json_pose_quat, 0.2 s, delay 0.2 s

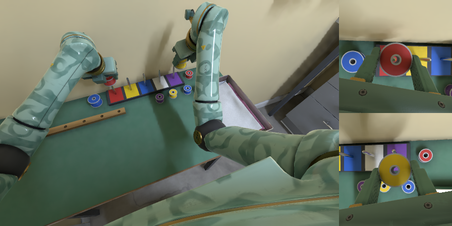R 582 -234 147, 49 10 -87, 20 -98 0, 48. L 626 50 114, 49 -9 -87, -18 -98 1, 49. Base. Head -20 57. Camera 146 -24 524, 51 -19 -84, -35 -94 0
{"right": {"position": [0.582, -0.234, 0.147], "rotation": [0.027, -0.961, -0.096, -0.257], "gripper": 0.048}, "left": {"position": [0.626, 0.050, 0.114], "rotation": [0.026, 0.962, -0.085, 0.257], "gripper": 0.049}, "base": [0.000, 0.000, 0.000], "head": [-0.353, 1.001]}

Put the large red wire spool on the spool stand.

{"right": {"gripper": 0.038}, "left": {"position": [0.626, 0.049, 0.104], "rotation": [0.025, 0.963, -0.086, 0.255], "gripper": 0.039}, "head": [-0.354, 1.001]}
